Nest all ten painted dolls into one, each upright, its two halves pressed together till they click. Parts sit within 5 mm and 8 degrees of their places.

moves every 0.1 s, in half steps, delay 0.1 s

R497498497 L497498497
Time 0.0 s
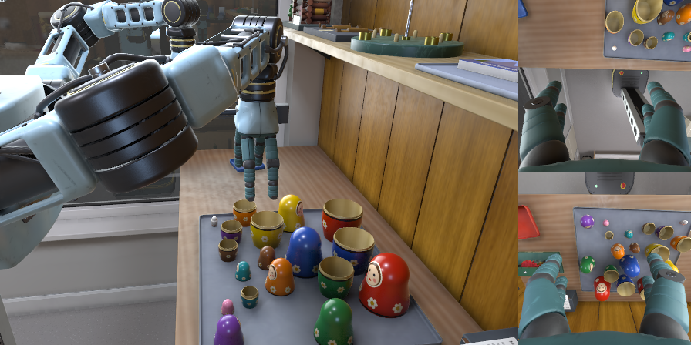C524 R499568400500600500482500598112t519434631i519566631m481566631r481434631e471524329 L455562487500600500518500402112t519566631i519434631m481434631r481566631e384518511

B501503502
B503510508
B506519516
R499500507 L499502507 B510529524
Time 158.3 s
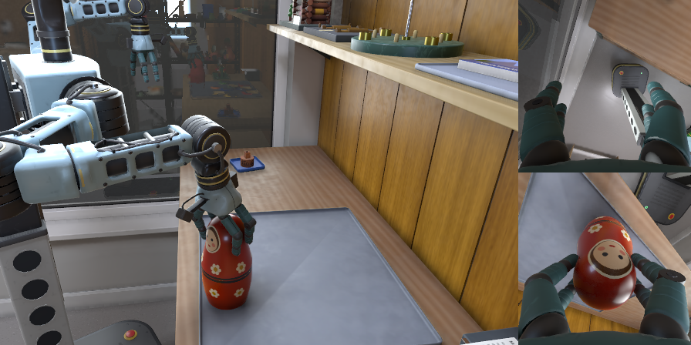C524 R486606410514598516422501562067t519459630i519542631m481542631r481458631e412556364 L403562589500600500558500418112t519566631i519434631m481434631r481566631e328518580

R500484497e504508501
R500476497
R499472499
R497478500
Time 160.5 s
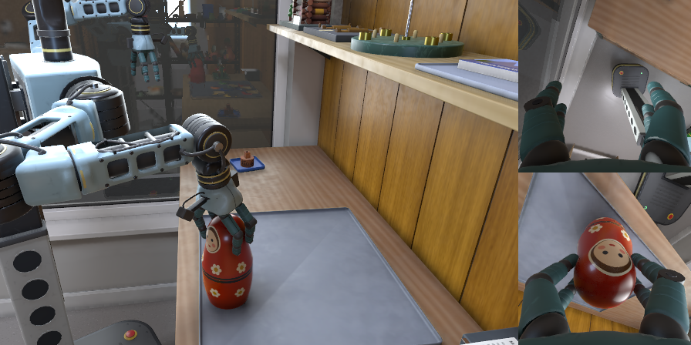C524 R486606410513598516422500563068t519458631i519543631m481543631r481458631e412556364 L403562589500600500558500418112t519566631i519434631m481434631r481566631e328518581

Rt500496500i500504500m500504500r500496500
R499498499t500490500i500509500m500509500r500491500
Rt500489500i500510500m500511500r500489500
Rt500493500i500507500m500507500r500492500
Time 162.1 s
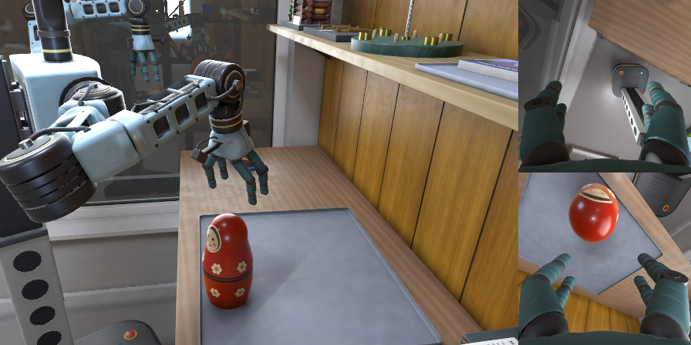C524 R491584426513598516422500563090t519447631i519553632m481553631r481447631e432553363 L403562589500600500558500418112t519566631i519434631m481434631r481566631e328518580

R511470546
R507480531
hold
hold
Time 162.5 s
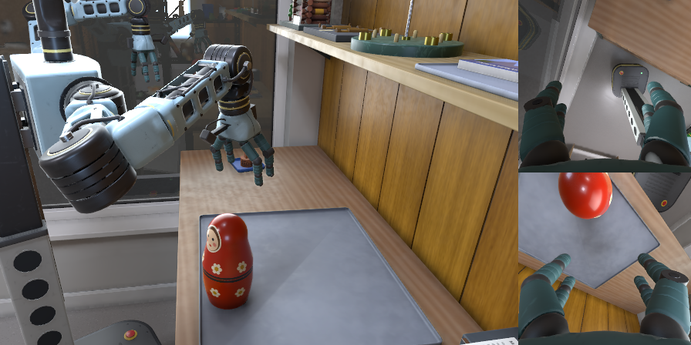C524 R494579434513598516422500563090t519447631i519553632m481553631r481447631e444551366 L403562589500600500558500418112t519566631i519434631m481434631r481566631e328518580

hold
hold
hold
hold
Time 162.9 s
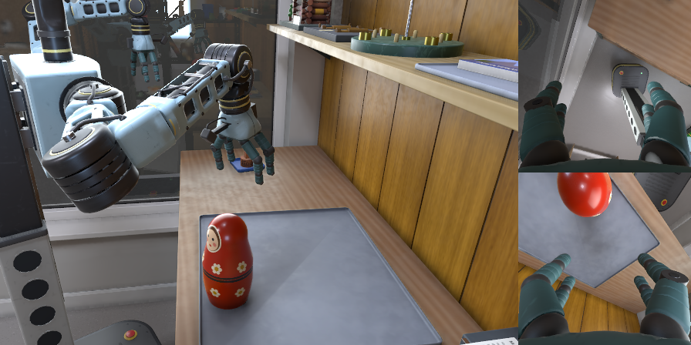C524 R494579434513598516422500563090t519447631i519553632m481553631r481447631e445551366 L403562589500600500558500418112t519566631i519434631m481434631r481566631e328518580

hold
hold
hold
hold
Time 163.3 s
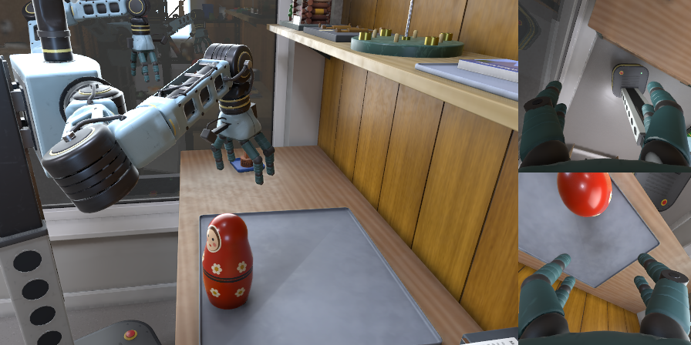C524 R494579434513598516422500563090t519447631i519553632m481553631r481447631e445551366 L403562589500600500558500418112t519566631i519434631m481434631r481566631e328518580

done
